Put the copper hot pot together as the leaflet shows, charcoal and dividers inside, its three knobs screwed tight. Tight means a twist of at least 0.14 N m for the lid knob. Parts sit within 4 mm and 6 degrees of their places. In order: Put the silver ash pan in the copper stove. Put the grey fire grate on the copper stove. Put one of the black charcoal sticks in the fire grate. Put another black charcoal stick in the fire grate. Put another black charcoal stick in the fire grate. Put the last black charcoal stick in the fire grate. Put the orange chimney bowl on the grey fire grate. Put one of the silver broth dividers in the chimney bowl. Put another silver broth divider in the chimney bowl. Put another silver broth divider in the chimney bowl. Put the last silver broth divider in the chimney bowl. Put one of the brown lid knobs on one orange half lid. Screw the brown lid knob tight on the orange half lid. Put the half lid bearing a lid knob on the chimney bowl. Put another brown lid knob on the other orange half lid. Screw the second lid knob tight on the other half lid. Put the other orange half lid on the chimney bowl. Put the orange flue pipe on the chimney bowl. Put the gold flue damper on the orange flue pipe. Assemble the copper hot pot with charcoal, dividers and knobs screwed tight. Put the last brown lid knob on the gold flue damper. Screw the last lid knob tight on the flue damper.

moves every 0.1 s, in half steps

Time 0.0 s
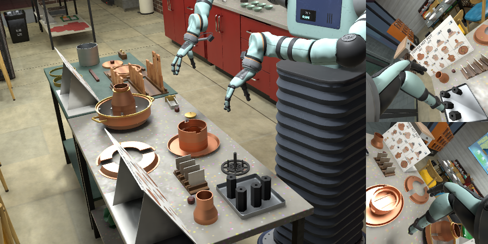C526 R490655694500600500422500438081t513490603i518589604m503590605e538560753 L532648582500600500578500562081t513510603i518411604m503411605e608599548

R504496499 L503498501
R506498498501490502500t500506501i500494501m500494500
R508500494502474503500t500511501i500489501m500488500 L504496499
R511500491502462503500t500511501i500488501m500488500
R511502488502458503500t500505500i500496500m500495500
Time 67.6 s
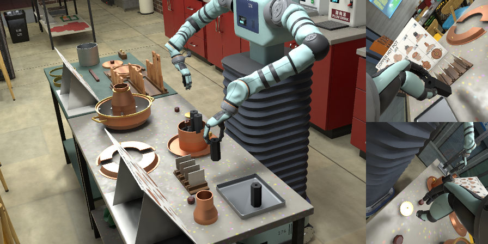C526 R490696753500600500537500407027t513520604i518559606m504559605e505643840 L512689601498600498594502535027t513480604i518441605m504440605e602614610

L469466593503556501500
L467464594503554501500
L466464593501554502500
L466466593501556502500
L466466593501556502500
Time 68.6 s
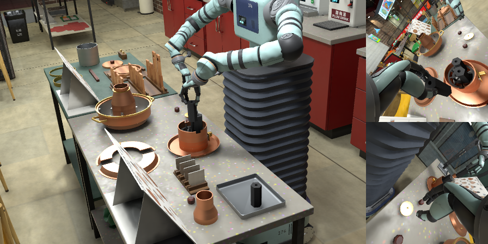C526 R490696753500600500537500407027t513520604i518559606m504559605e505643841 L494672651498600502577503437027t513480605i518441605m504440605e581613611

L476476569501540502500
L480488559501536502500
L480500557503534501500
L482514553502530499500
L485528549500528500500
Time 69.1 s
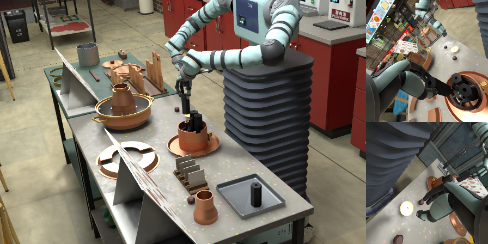C526 R490696753500600500537500407027t513520604i518559606m504559605e505643841 L488672665499600504555504416027t513481605i518441605m504440605e566618616

L486542543501526502500
L488548537501522502500
L494546523498512501500
L499536510498506501500
L502520503
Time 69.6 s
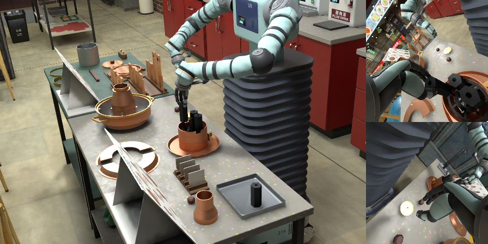C526 R490696753500600500537500407027t513520604i518559606m504559605e505643841 L485685673499600504539504408027t513481605i518441605m504440605e559628623

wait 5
L502496499
hold
hold
hold
L504498499
L506500498
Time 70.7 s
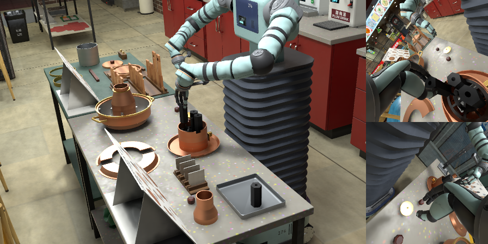C526 R490696753500600500537500407027t513520604i518559606m504559605e505643841 L485686673499600504540504408027t513481605i518441605m504440605e559628623

L507500496497500499500
L508500494
L508500494
L507500496498498501500
L506502498
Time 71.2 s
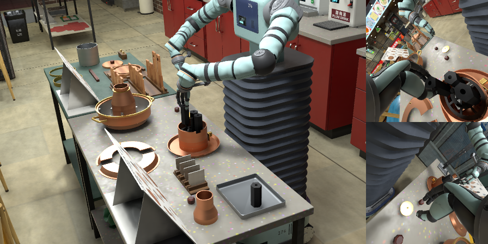C526 R490696753500600500537500407027t513520604i518559606m504559605e505643841 L487687672499600502540503408027t513481605i518441605m504440605e560628622

L504506499
L503508501
L503508501
L502508499
L502508499
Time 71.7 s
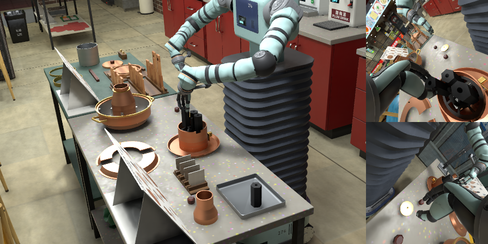C526 R490696753500600500537500407027t513520604i518559606m504559605e505643841 L487690672499600502540502409027t513481605i518441605m504440605e561630623

L503506501
L501506502
L501508502
L503508501
L503506501
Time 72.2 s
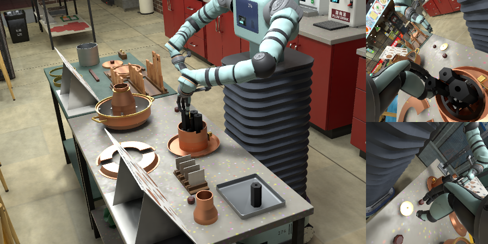C526 R490696753500600500537500407027t513520604i518559606m504559605e505643841 L487693672499600502540502409027t513481605i518441605m504440605e561631624

L503506501
L502508499
L502508499
L503506501
L503504501
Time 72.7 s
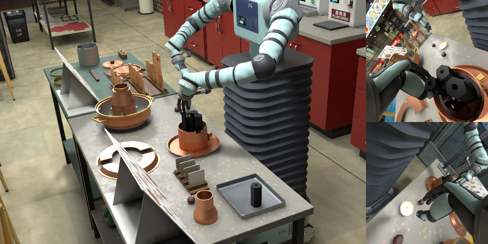C526 R490696753500600500537500407027t513520604i518559606m504559605e505643841 L487696672499600502540502409027t513481605i518441605m504440605e561633625

L501502502
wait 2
Lt501490498i499506499m500503499
L503496501t500497500i500502500m500501500
Lt500501500i500499500m500499500
Lt500501500i500499500m500499500
Lt500501500i500498500m500498500
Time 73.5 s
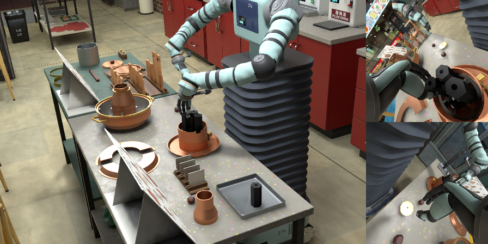C526 R490696753500600500537500407027t513520604i518559606m504559605e505643841 L487696672499600502540502409030t513482605i518439605m504439605e561633625

L502492499t500499500i500501500m500500499e494490499
L502472499t500503500i500497500m500497500
L504452495500496500500t500508500i500493500m500493500
L514454478499486498500
L524464460499474498500
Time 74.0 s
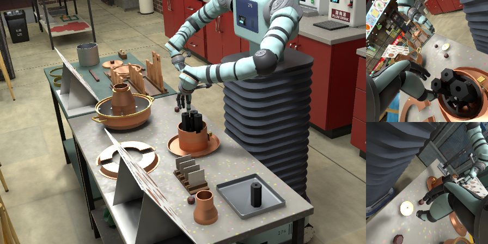C526 R490696753500600500537499407027t513520604i518559606m504559605e505643841 L488689671499600502543502410040t513487605i518435605m504434605e563627621

L529478447500464500500
L534490439500458500500
L536498435500456500500
L536502432500454500500
L539508426500448500500
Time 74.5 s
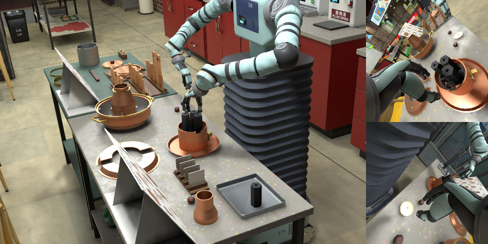C526 R490696753500600500537500407027t513520604i518559606m504559605e505643841 L496686654499600500573501432046t513490605i518432605m504432605e579620613

L542510419500444500500
L546510414500442500500
L548512413500440500500
L548512413499438498500
L546512414499440498500
